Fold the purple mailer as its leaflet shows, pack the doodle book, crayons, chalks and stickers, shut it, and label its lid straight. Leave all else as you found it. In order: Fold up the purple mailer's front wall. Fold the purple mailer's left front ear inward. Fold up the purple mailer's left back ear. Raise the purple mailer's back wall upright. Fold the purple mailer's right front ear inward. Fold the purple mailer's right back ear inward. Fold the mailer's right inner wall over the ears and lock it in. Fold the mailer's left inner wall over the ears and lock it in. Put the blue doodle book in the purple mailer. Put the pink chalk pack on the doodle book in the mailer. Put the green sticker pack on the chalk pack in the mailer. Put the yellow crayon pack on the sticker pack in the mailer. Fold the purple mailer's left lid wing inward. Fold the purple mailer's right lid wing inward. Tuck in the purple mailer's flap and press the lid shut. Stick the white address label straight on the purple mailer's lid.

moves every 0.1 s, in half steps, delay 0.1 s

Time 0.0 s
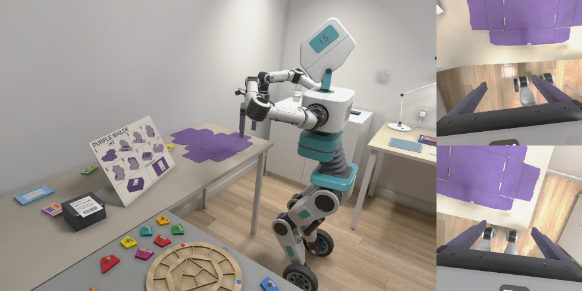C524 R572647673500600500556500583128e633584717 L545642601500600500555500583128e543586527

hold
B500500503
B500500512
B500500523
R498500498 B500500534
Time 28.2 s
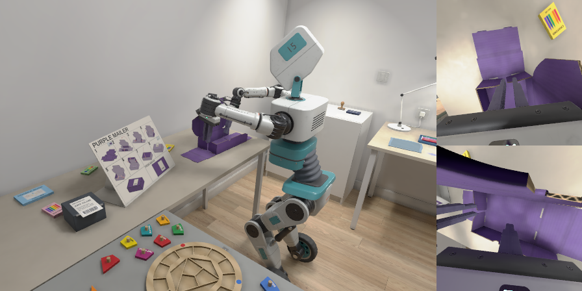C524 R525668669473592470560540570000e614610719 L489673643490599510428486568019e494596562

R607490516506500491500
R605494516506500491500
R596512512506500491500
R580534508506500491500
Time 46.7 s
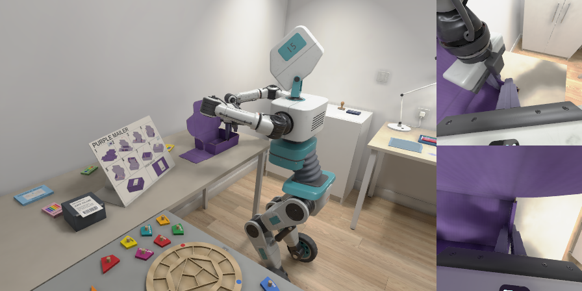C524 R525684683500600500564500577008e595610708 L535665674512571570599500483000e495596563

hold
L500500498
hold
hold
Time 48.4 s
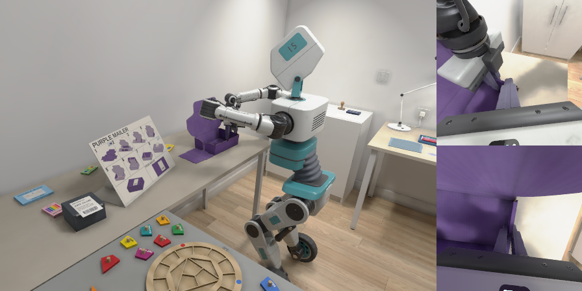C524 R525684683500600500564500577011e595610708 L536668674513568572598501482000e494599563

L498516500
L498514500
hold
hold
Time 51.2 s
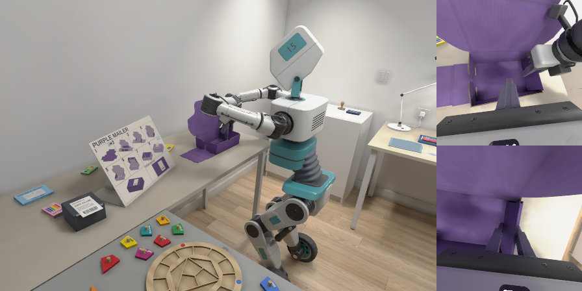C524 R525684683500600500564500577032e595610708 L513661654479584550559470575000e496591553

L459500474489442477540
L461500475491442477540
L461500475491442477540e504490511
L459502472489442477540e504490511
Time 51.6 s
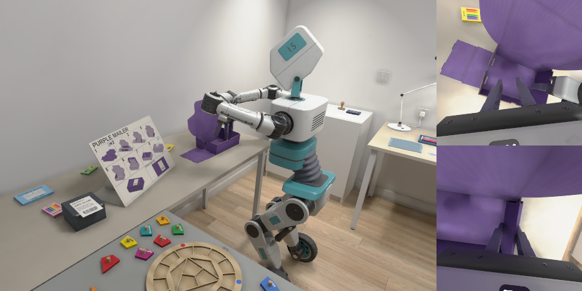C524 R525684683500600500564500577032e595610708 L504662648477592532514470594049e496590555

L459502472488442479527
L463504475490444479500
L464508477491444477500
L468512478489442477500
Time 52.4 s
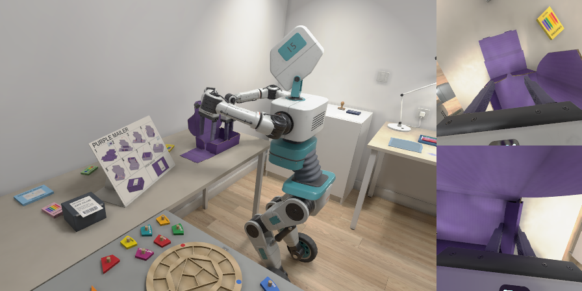C524 R525684683500600500564500577032e595610708 L489666638498600501426497567084e495593562

L490518491498492498500e499504496
L495520495e499504496
L498520500500502500488e498506498
L500520500
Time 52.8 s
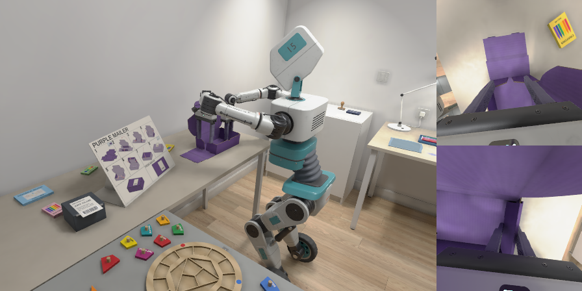C524 R525684683500600500564500577032e595610708 L488670637499600501423499564084e495594562

L502516502500500500476
R500502500 L504520501
L502518502500500502494
L502520500
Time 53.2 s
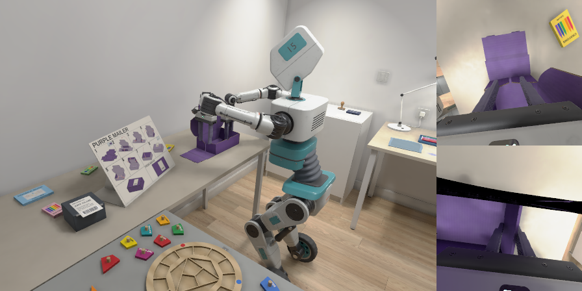C524 R525684683500600500564500577032e595610708 L488672637500600501423499564055e495595562

L498520502
hold
hold
R501502504500500498490
R504502509500500498490e507490504 L498520502502500502500
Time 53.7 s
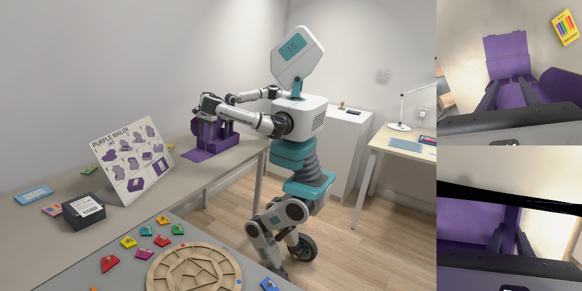C524 R525684683500600500564500577032e595610708 L488672637500600501423499564055e495595563

R505502513500500500468
R505500513
R502500511
hold
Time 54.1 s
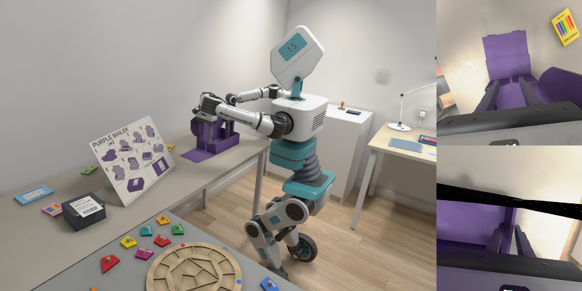C524 R526684685500600500564500577032e597609710 L488672637500600501424499564055e495595562

hold
R500502502 L496518501
L496504501
L498488502501502504460
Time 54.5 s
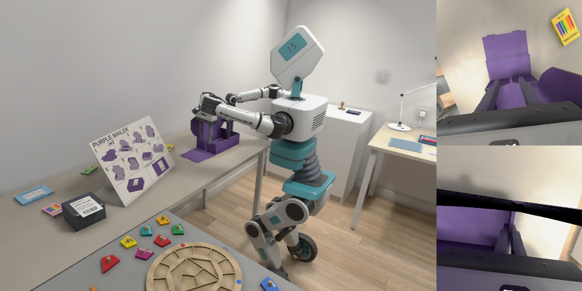C524 R526684685500600500564500577008e597609710 L488672637500600501423499564054e495595563

L503470507504518509460
L509458512507536516460
L520462521508548520500
L531470527509554523460
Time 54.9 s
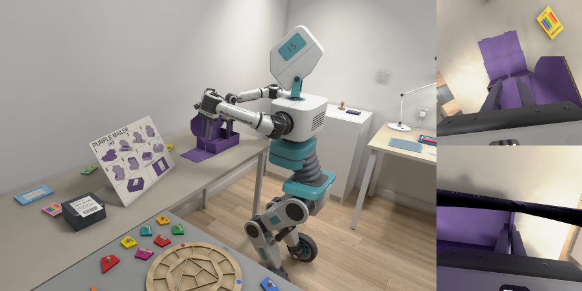C524 R526684686500600500564500577008e597609710 L490665639492600505437491577029e495592561

L536482533509558523500e507480497
L539490536511560523500
L543496536509558523500
L543496536510558521500
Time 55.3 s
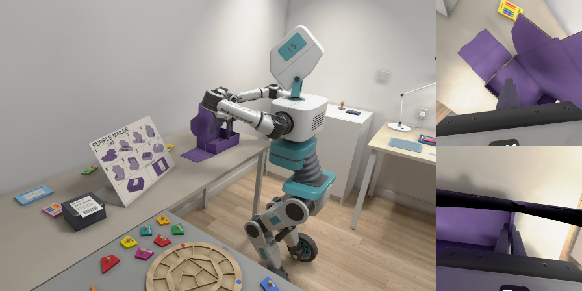C524 R526684685500600500564500577008e597609709 L499661648478595521486475596000e497588561

L543496536510558521500
L543498534511558523500
L545498535511558523500
L547496535510558521500
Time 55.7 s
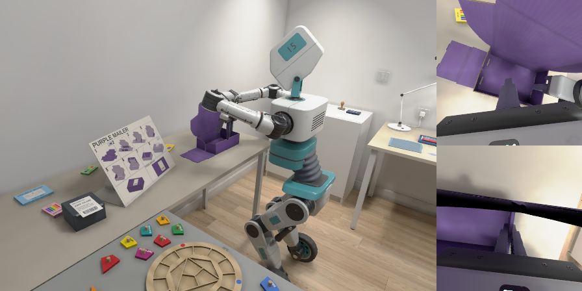C524 R526684685500600500564500577008e597609709 L509661656476589539534470589000e497589561

L547496535510558521500e500500500
L548498533511558523500
L546498533511558523500
L546498533509558523500
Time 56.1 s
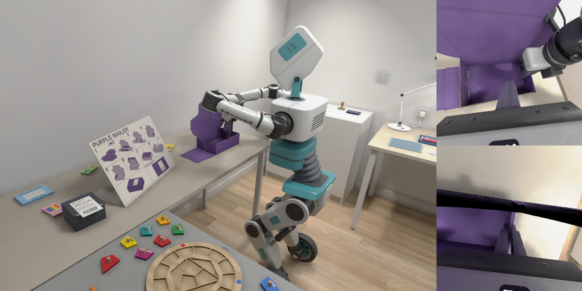C524 R526684685500600500564500577008e597609709 L519660662481582554570473566000e497589561

L545502535509558523500
L545508535509560523500
L540512532509560523500e495512503
L535512528512558521500e499506504
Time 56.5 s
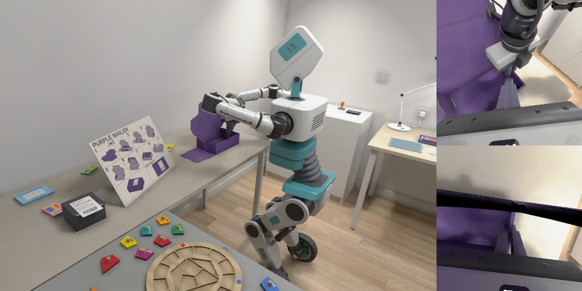C524 R526684685500600500564500577008e597609709 L529661670495576565595484525000e496592563

L531514526512558521500
L526516520510552521500
L520516519505532513500
L515516516
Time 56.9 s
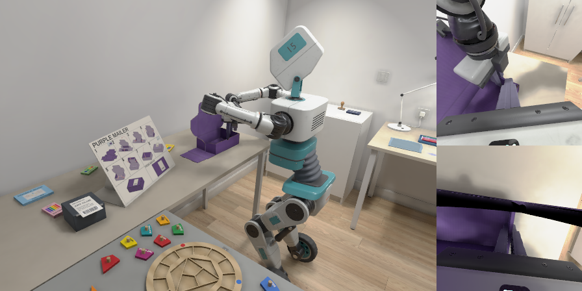C524 R526684685500600500564500577008e597609709 L536665676512571570599500483000e496594565

L508520510
L502524502
L498524498
L497526495
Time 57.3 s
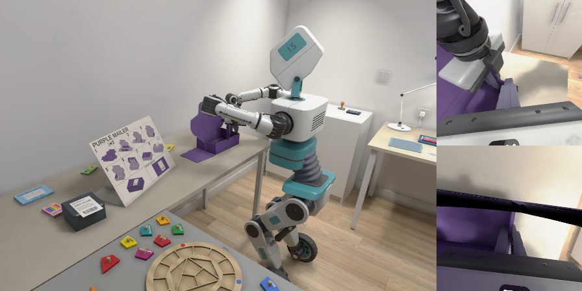C524 R526684685500600500564500577008e597609709 L537668677512570571598501483000e495597567

L497534495
L495542495
hold
hold
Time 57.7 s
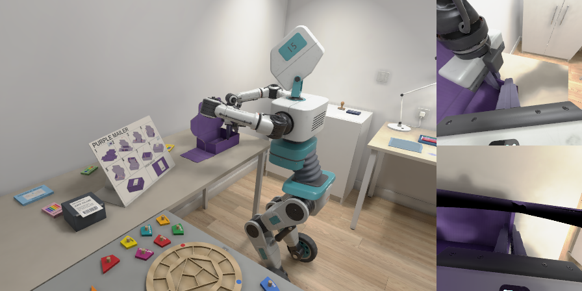C524 R526684685500600500564500577008e597609709 L537668677513568572598501482000e494599566

R500502500500500500507 L495542495
R500504500
hold
hold
hold
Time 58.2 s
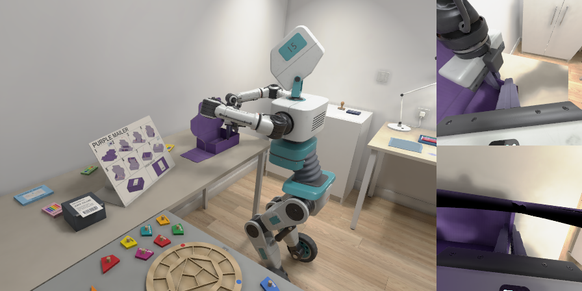C524 R526685685500600500564500577009e597609709 L537668677513568572598501482000e494599566

R500504500498500500507
hold
hold
hold
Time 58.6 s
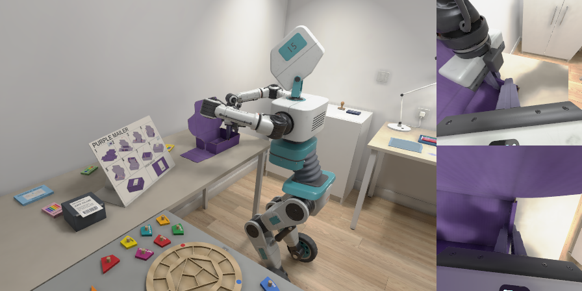C524 R526685685500600500564500577009e597609710 L537668677513568572598501482000e494599566

hold
hold
hold
hold
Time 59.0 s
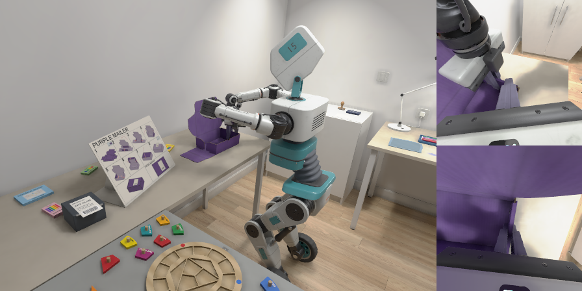C524 R526685685500600500564500577009e597609710 L537668677513568572598501482000e494599566

hold
hold
hold
hold
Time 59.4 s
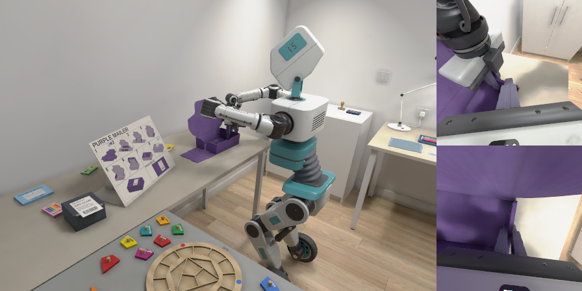C524 R526685685500600500564500577009e597609710 L537668677513568572598501482000e494599566

hold
hold
R498506500
R498510500 L497540495
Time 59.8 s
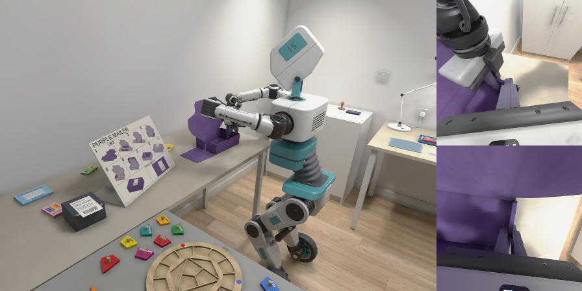C524 R526685685500600500564500577009e597609709 L537668677513568572598501482000e494599566

R500516500
R500518500 L497540495
R500518500
hold
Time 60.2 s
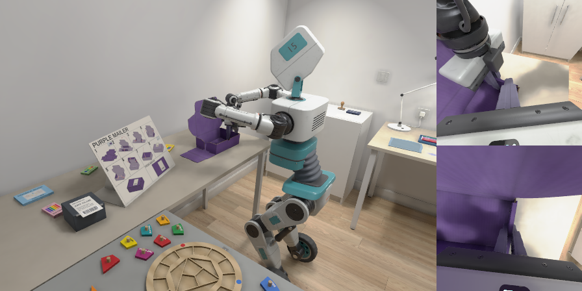C524 R526685685500600500564500577009e597610709 L537668677512568572598501482000e494599566

R500518500
hold
R500516500498500500523
R500510500
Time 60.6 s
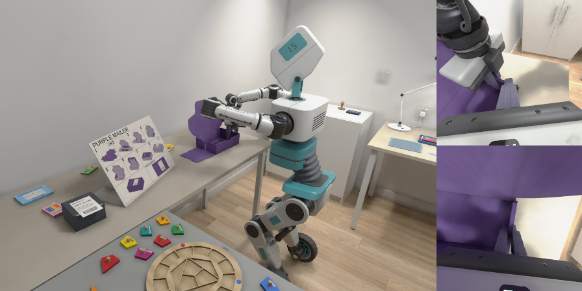C524 R526685685500600500564500577009e597610709 L537668677512568572598501482000e494599566

R500504500
hold
R498500502 L497536495
L498524498
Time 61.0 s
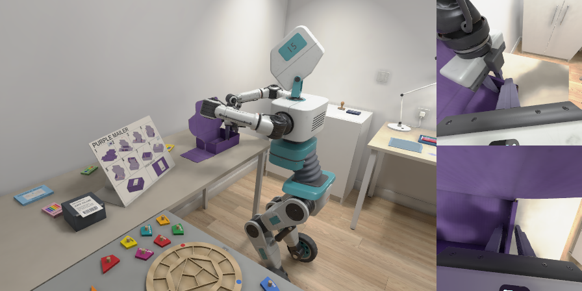C524 R527685685500600500564500577032e597610710 L537668677512568572598501482000e494599566

L500510500
L500508500
hold
hold
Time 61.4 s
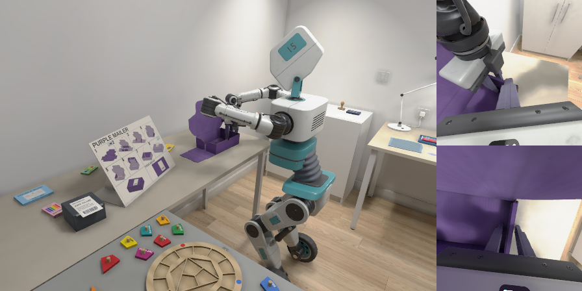C524 R526685685500600500564500577032e597610710 L537668677512570570599500483000e495597567

R500502502
R500496502 L500508500
R502468500 L500494500
R502438500 L495478495498498500500e506472493
R504424499 L470460471492488498500e508456467
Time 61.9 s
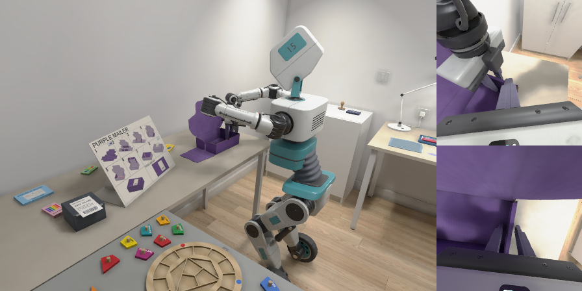C524 R526680686500600500564500577032e598606710 L537667677512571570599500483000e496594567

R506428499 L441458442483478494500
R512460511 L423472423477472491500
R517494522 L413490413474468490500
R514516518 L408498407472466489500e508490430
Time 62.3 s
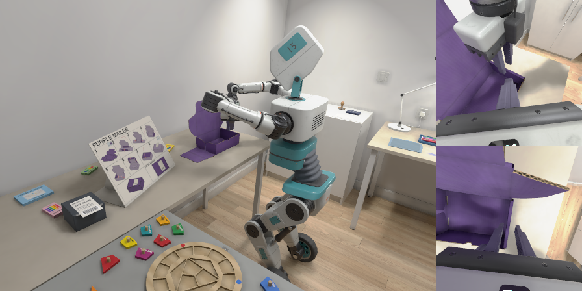C524 R529668687500600500564501577032e601602711 L523660663504579561600494501000e497588551

R505524505 L406500407472466489500e510492439
R500528500 L402502410471464491500
R500534500 L398506415471464491500
R500542500 L393512420470464489500
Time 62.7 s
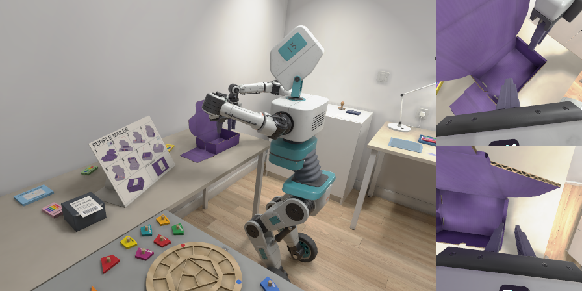C524 R530670688499600499564501577032e602603712 L502659643496590544595490529000e498588539

R500550500 L391518422470466489500e502502490
L393522420472466489500e500502498
L395526419471464491500
R502536502 L404540417471464491500e490524506
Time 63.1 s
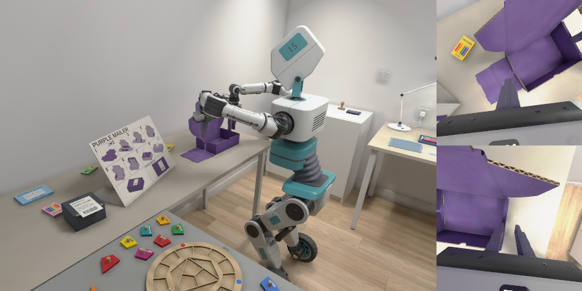C524 R530670688498600498564503577031e602603713 L480662626495597523583491555000e498589538

R502524502 L416554417472466489500
R500522502 L437572432475470492500
R500522500 L461582456480476496500
L480576479488486497500e488536516
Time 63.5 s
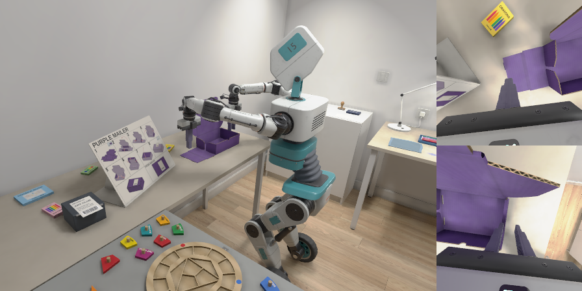C524 R530670688499600499564502577032e602603712 L464675609499600503567498574000e495596541

R500522500503500497500 L491562494e490536508
L498536502
hold
hold
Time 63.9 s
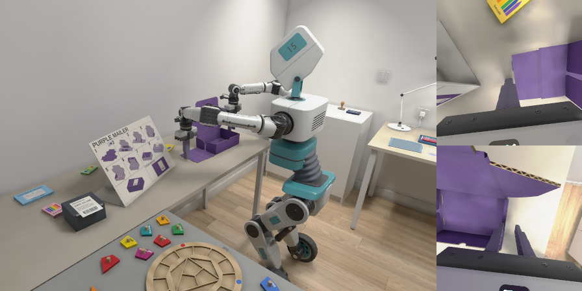C524 R530670688499600499564501577032e602603712 L463686608500600500564500577000e494601542

L498502500
L498504500
L500514502
L503524507498502500500
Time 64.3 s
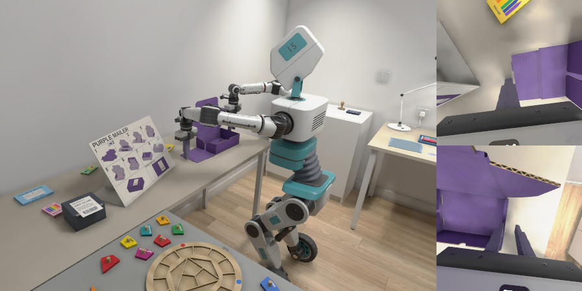C524 R530670688499600499564501577032e602603712 L463686608500600500564500577000e494601542

L507518514
L513508517
L509506512
L509504512
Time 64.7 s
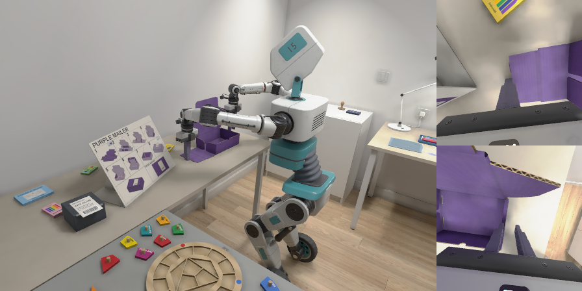C524 R530670688499600499564501577032e602603712 L464688609499600499564502576000e494601544

R500522502 L509498512
L509488514
L509476516
L511468517
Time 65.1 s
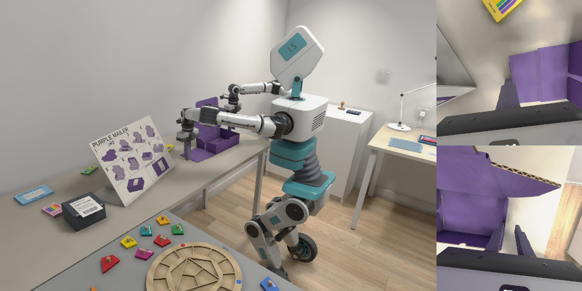C524 R530670689499600499564501577032e602603712 L464687609499600498564502576000e494600544

L514464520
L519462523
L524462530
L527466533
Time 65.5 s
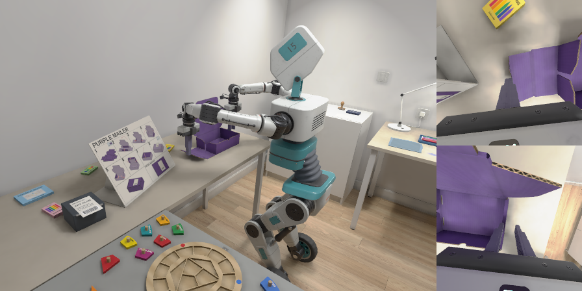C524 R530670689499600499564501577032e602603712 L466680612499600498564502577000e494598545

L529474535e505478515
L529484535e502486519
L526502530e500496516
L519512525
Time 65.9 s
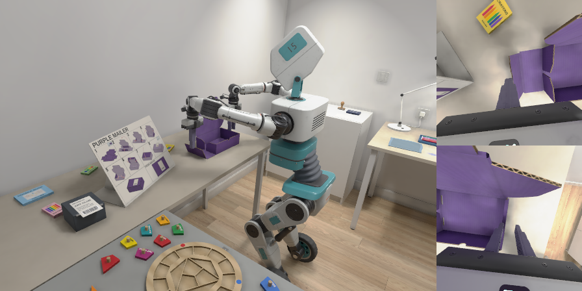C524 R530670689499600499564501577032e602603712 L472673619499600499565501576000e495594549

R500522500 L514500518
L513482517
L516470522
L520464527
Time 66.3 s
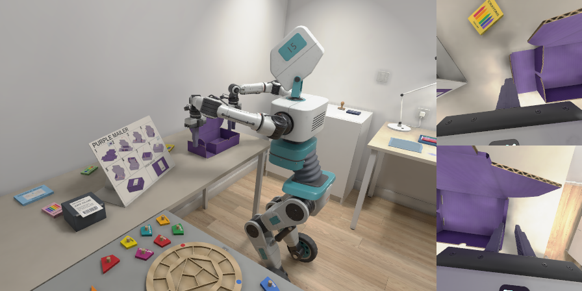C524 R530670689499600499564501577032e602603712 L475671622500600499565501576000e495592552

L527462535
L530464538502500500524
L527472535
L524480530500500498540
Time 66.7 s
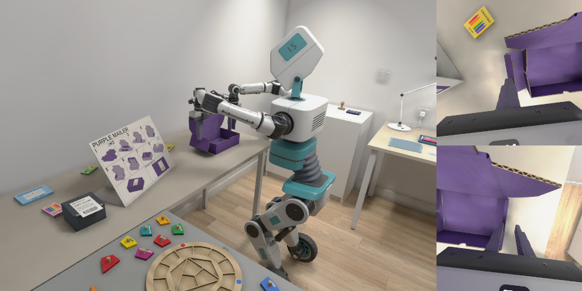C524 R530670689499600499564501577032e602603712 L481662630499600500565500576000e497589557

L524490530500500498540
L524500530500500500540
L523512532500502500533
L523524532e503500531
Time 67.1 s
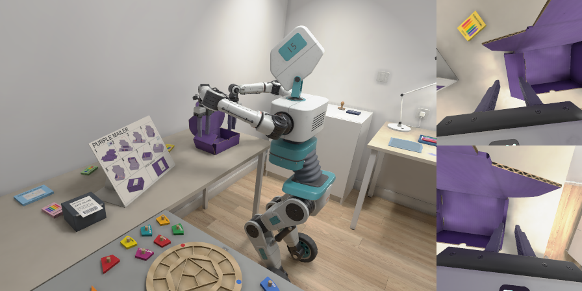C524 R530670689499600499564501577032e602603712 L486660635499600500565500576064e497588561

L522536530e502504529
L519542525
L514548520
L511548515
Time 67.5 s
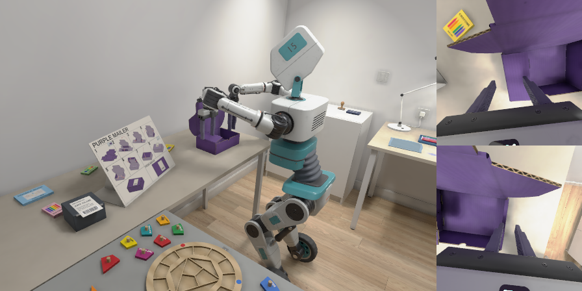C524 R530670689499600499564501577032e602603712 L492668642499600500565500576076e497590569

L506530510
L501512504
hold
hold
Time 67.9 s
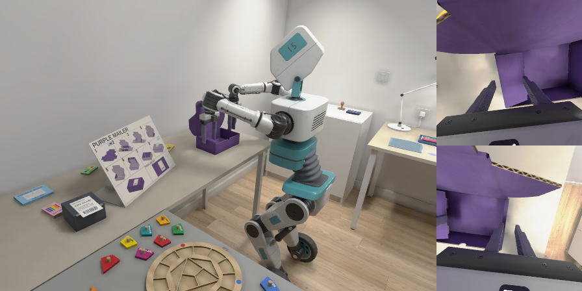C524 R530670689499600499564501577032e602603712 L493673644500600500565500576076e497591570

L498502502498500500480
hold
hold
hold
hold
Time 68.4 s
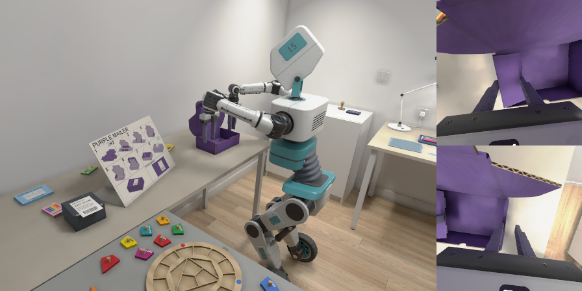C524 R530670689499600499564501577032e602603712 L493673644500600500565500576057e497591570

hold
L498518502
L496544501
L494558501
L496552501
